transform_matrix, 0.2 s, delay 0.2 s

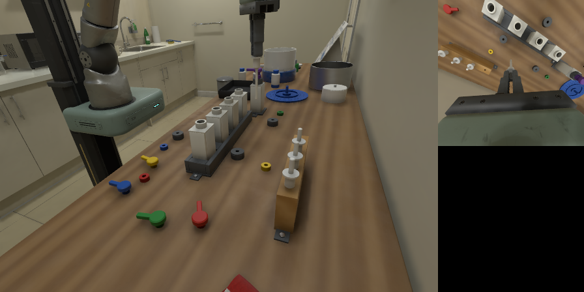R 593 -48 261, 1 0 -100, -55 83 -1, 6. Base. Camera 727 -604 330, -36 80 -49, 93 37 -7
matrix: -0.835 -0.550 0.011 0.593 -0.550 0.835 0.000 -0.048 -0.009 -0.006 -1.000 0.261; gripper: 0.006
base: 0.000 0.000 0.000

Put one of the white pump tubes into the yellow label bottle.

matrix: -0.546 -0.838 0.007 0.507 -0.838 0.546 0.008 0.004 -0.011 -0.002 -1.000 0.268; gripper: 0.000
